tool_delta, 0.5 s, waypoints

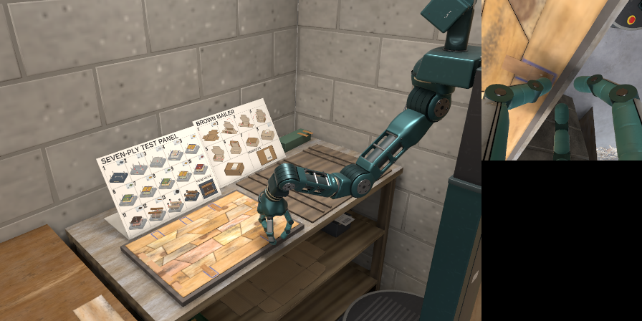R 87 822 1116, 8 99 -7, 68 -11 -73, 33, tips 0 -23 152, 22 13 153, -22 13 152. Base. Camera 867, -1 44 90, 100 3 0

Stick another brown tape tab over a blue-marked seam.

R501502469500500500499t500498500i500499500m500499500 B500500500
